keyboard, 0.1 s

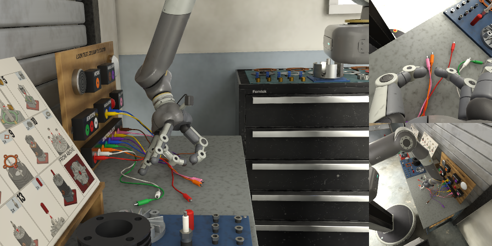R 1 366 1026, 34 75 -57, -77 -12 -63, 16, tips 0 -21 157, 30 125 157, 0 19 160, -30 125 157. Base. Camera 411, -1 24 97, 100 3 0

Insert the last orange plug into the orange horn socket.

> d3 f4 s3
